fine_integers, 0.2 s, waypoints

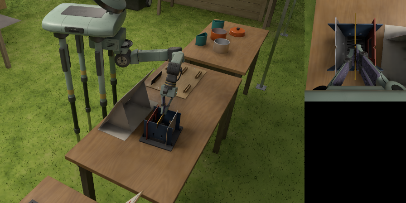R 571 -457 155, -11 -41 -90, -97 24 0, 3. Base. Camera 662 -1733 1183, -10 79 -60, 99 15 3
57094,-45654,15473,17036,-21812,3798,264,0,0,0

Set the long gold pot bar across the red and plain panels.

57085,-45648,15487,17203,-21680,3826,1681,-32,4,1
